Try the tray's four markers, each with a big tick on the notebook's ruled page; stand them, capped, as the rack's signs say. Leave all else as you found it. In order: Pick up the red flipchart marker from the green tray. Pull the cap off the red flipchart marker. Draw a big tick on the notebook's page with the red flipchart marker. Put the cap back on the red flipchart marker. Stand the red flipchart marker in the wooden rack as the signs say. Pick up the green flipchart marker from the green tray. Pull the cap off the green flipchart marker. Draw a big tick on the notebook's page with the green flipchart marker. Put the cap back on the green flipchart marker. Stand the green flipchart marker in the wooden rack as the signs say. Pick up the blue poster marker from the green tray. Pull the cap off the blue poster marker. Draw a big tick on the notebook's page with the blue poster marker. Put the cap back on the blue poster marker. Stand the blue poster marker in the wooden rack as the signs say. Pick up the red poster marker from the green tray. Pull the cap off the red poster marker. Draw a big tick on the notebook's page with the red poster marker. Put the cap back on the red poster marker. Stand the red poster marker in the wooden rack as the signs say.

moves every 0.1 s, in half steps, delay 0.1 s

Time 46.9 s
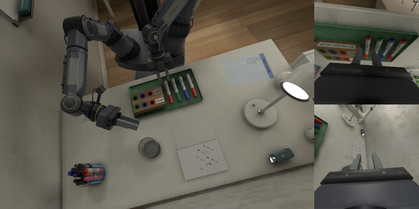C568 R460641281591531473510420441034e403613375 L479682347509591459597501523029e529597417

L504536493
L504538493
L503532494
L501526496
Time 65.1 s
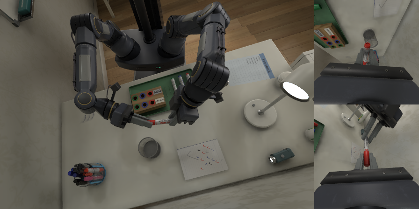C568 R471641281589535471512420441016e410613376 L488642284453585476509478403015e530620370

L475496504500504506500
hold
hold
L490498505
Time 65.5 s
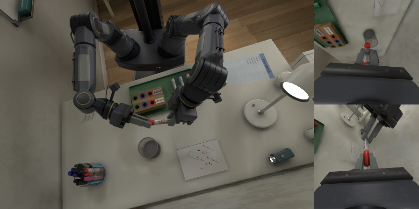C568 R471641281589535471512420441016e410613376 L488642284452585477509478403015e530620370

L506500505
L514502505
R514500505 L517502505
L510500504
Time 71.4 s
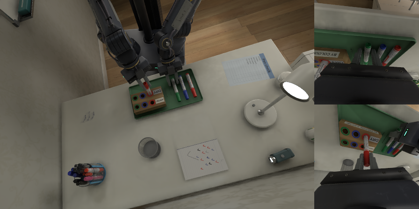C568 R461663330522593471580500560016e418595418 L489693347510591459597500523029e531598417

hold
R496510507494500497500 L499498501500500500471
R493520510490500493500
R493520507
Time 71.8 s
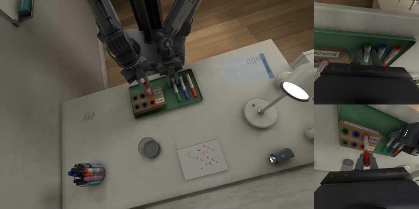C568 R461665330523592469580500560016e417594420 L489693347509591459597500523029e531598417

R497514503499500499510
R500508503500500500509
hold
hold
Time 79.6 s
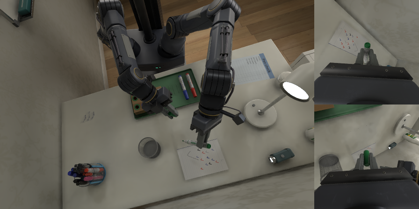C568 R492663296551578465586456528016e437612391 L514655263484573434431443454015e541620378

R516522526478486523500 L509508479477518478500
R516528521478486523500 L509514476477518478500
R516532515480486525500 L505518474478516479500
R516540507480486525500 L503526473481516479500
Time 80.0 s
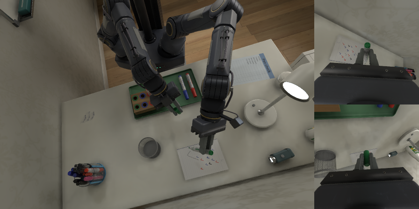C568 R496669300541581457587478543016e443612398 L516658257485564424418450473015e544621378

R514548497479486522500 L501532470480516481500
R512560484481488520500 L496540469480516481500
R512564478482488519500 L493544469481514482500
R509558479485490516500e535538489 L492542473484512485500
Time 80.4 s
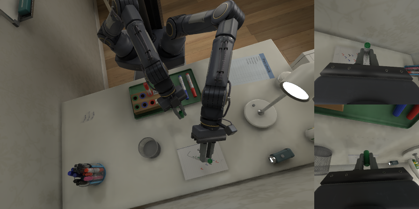C568 R499682297533580450584499554016e450617397 L516667250485555418409460490015e545626374

R505542483489492512500 L494532480488508489500
R505522491493496507500 L495516490493504493500
hold
hold
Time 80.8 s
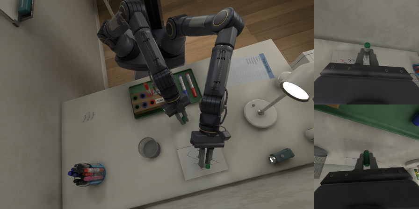C568 R500688294530579446582507556016e454622396 L515672247484551415407465496015e545629371

hold
R496510502 L499506501
R496520502 L499512501
R499522501 L499514501
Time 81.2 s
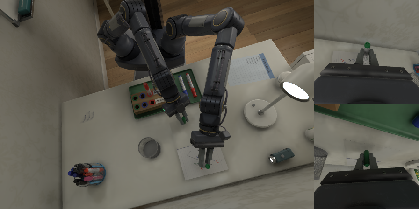C568 R500690294530579446582507556016e454622396 L515673247484551415407464496015e545629371

R500514503 L497510500
R499508501 L493504496
L488502492
L487502488
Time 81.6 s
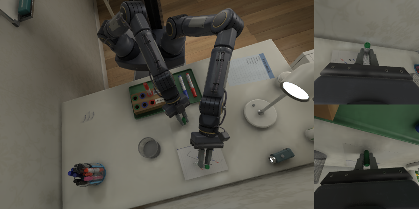C568 R500692294530579446582507556016e454622396 L514674246484551415407464496015e544630370

L487502485
L487502485
L487502488
L490502493
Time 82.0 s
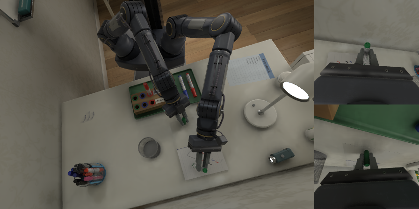C568 R500692294530579446582507556016e454622396 L512674243484551415407464496015e543631367

L496502496
L507502496
L518502492
L525502491500500500500
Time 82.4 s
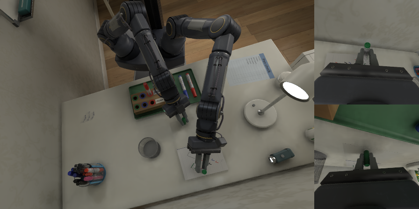C568 R500692294530579446582507556016e454623396 L513674242484550415407464496015e543633366

L525502491
L528502491
L527502492
L527502492
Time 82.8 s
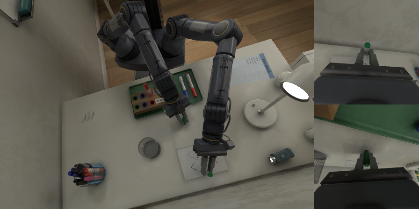C568 R500692294530579446582507556016e454623396 L518674240483550415407463497015e546637366

L527502492
L525502491
L524502492
L515502495
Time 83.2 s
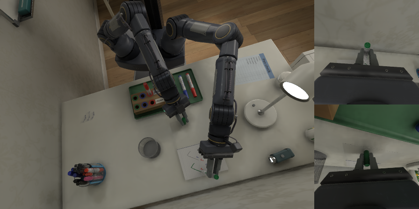C568 R500692294530579446582507556016e454622396 L523674238483550415407463497015e547641365

L508500500
L504492504501498499500
R497504503 L503480511504496501500
R496494507501500499500 L501460520507494507500e500482511
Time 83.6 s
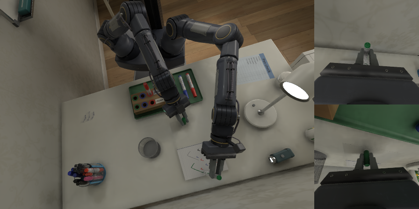C568 R500692294530579446582507556016e454622396 L524673238484552416407463495015e547640365

R493478513504502496500 L504446528510492510500
R489448520510506490500 L504436537515488514500
R487426526514510485500 L500432541519484518500
R482412527518512481500 L496442543522482521500
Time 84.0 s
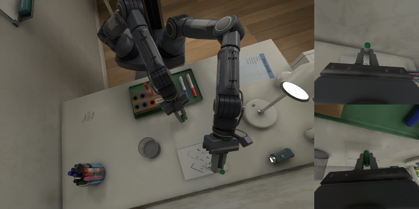C568 R498682298533580450585498553016e450617398 L525660245486559420413454482015e546632369

R481414526519514477500 L493460540522484521500
R479428513522516474500 L490476537522484521500
R479450502523514475500 L487486534520484519500
R480464492523514475500e472496474 L488490533520484519500
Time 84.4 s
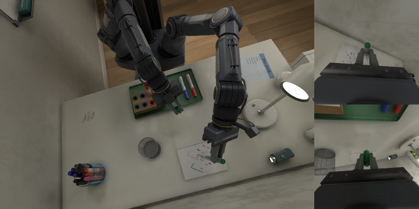C568 R494667301542580458588475541016e441610398 L523655253485569429424446464015e543627372

R481474488522516474500e477500472 L488490533520484519500
R483476486523516472500e474502470 L488490533522484521500
R481478488523516472500 L487490532522484521500
R481478488522516474500 L487490532520484519500
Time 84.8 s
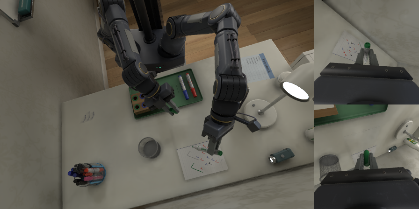C568 R491662298554577466584452524016e435610392 L521653260482577438438443447015e541625372

R481478488522516474500 L485490533520482519500
R483476486522514474500 L485490533519482521500
R483476486523514475500 L487490532520484519500
R483478486523516475500 L487490532522484521500
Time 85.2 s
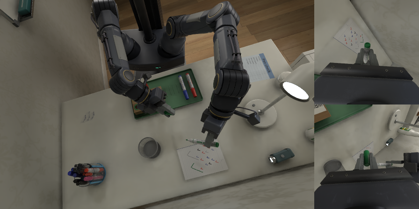C568 R487658294564572473575434505016e429611387 L518651266478582448455444431015e540623373

R483478486522516474500 L485490533522484521500
R483476489523516472500 L485490533522484521500
R481476488523516472500 L485488533520484519500
R483476486522516474500 L485490533520484519500
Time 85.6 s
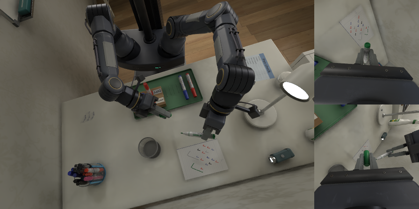C568 R484653291574562476560422484016e424611382 L516649273470586458472450418015e538622372

R481476485522516474500 L485488533519484521500
R481476485522516474500 L485488533520484522500
R481476485522516474500 L485488533522484521500
R481474485522514474500 L483488533520484519500
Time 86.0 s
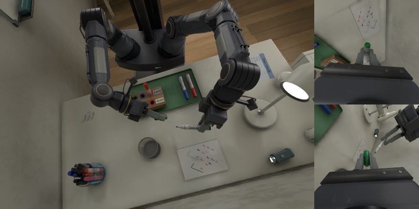C568 R480648288582551476542416464016e419612379 L513647280462586467490461409015e539622373

R480474484523514472500 L481486532520484519500
R480474484522516474500 L477486528519486518500
R480474484522516477500e490506490 L468490519516488515500
R481480488518512481500 L462492511513490512500
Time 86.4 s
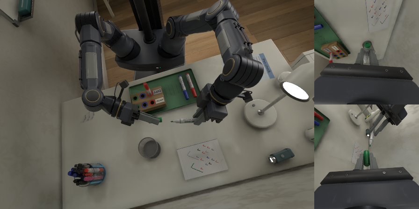C568 R476643284588539474520418446016e414613377 L508645285453585474505474404015e539621374

R486486492511508486500 L461494504510492510500
R493490496505504491500 L473496502
L490496502
hold
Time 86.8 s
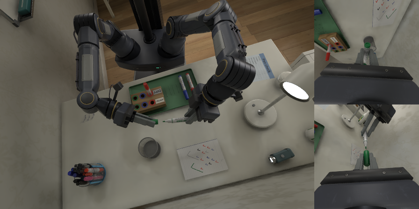C568 R474641282590534473513420441016e413613376 L503644285451584477509478403015e537621373

hold
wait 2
L489498500500500503500
L479496499500502503500
L470494499499504501500
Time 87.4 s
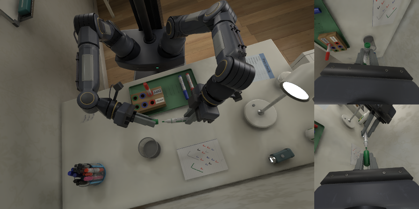C568 R474641282590535472513420441016e413613376 L501644285449583477509479403015e537622372

L467494500
L465494500
L465494500
L463494501
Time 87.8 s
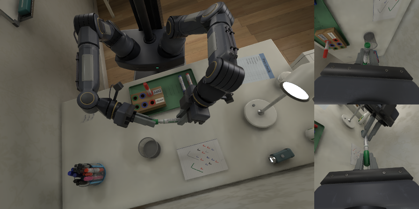C568 R474641282590535472513420441016e413613376 L494643284449583477508478403015e534621371

L462494500
L465494500
R504498504 L460492501500502503500
L466494504
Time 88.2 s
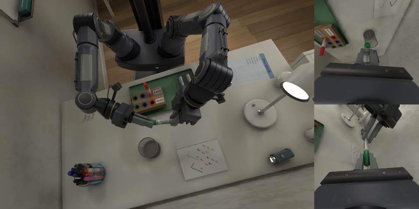C568 R472641281589535471512420441016e412613376 L489642284451584477509478403015e531620370

hold
L492496506
L504498504e513512498
L513500504
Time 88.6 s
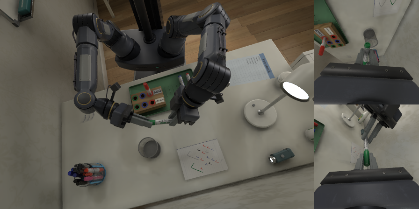C568 R473641282589535472512420441016e413613376 L489642284450584477508478403015e532621370

L516502504
L511500505
hold
hold
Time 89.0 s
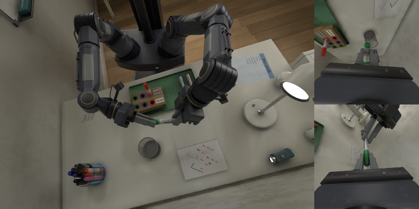C568 R475641282589535472513420441016e413613376 L492643284449583477508478403015e534621370

hold
L501498501499500501514
hold
hold
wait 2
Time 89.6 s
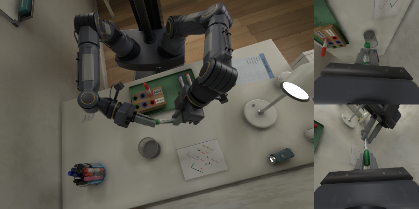C568 R475641282589535472513420441016e413613376 L492643284449583477508478403024e534621370

hold
R484496502 L513500504
R460494501 L538504506
R448494506496496504500 L558508514500496500500
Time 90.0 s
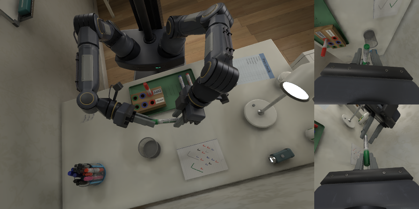C568 R472641282590535473513420441016e411613376 L494643284449583477508478403029e536622371

R451498517489488514500 L562512528503488500500
R461500524482484522500 L546514538504476501500
R477502525481482523500 L511514541504468501500
R484504523481480523500 L486516539506464503500
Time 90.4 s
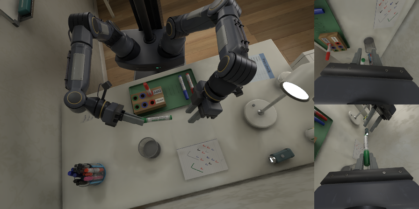C568 R463641285588542477527417450016e408611377 L505646290451583472521480404029e543616384

R486506520481478526500 L475518532506462503500
R489506517481480526500 L475516529506462503500
R491506519481480523500 L477514528506462503500
R491504519481480523500 L477514530506462503500
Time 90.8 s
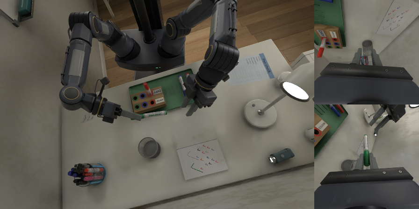C568 R460643289581556483549419468016e410611378 L501650297459583463547485413029e541608396

R488504516480480525500 L480514533506462503500
R488504519481480526500 L483514539506464503500
R486504520482480525500e516496509 L486514544506464503500
R486504520481480523500e517494514 L489514550506462503500
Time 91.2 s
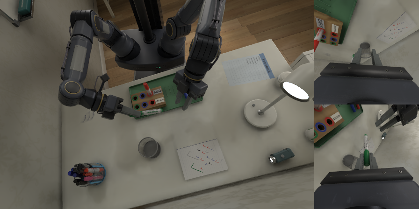C568 R458644293572568486567426488016e412610379 L497654304468584456570490429029e536602406

R485506522480480525500 L490514560506462503500
R485504524480480525500 L495516569506462503500
R484504526481480523500 L499516576506462503500
R482504527482480525500 L501516583507462501500
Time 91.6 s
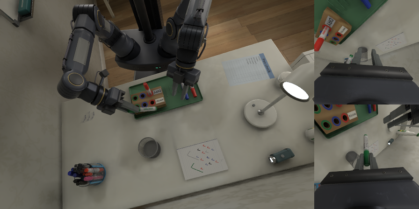C568 R455645297561578485579440510016e415607385 L495658317480585452588494452029e530597422

R481504529481480526500 L503514588507462501500
R481504532480480525500 L504516595506462503500
R481502532480480525500 L506520596506462503500e446498592
R480502533481480526500 L506528590507462504500e444502582
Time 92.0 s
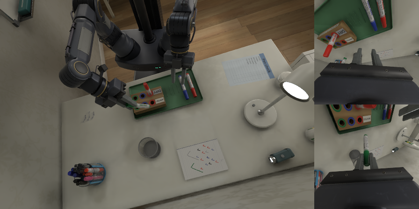C568 R451646303549585482586458530016e416602393 L496661336492587452598497479029e520595441

R480502533482480525500 L507538578507462504500
R478502535481480523500 L506550558506464503500
R480504533482480525500 L504566534507464501500
R484512526487482526500 L502568516507466501500
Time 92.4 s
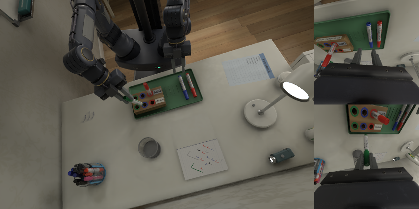C568 R447647310536590475585479548016e415598403 L498671351503589455600500507029e511596449

R492524514497484527500 L502556507506474503500
R501532501506486528500 L500536503503484503500
R508538491514490526500
R510538487515494522500
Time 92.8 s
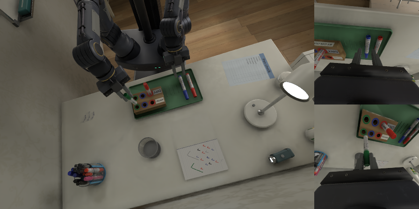C568 R446652312520596478582496558016e421600400 L498682352510591459597500524029e510594444

R507532490515496517500
R503518494510498510500
R501508499
hold
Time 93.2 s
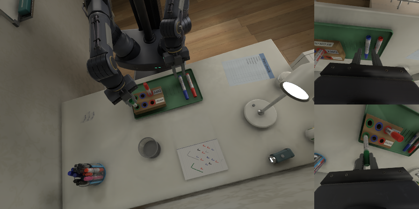C568 R447659310509599488580500559016e426605393 L498682352509591459597500523029e511594444

hold
hold
R499508501 L501520499
R500516503497500500500e509502505 L504538493
